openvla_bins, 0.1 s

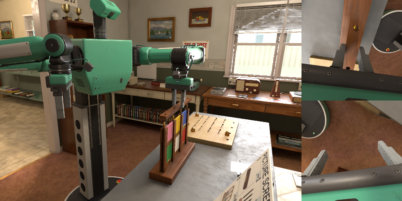R -291 29 701, -1 97 25, 20 25 -95, 110. L 121 19 918, -1 97 25, -89 -12 44, 27. Base. Camera 527, 1 -97 -25

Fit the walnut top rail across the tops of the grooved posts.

128 128 128 128 128 128 255 127 128 128 128 128 128 0 128 128 128
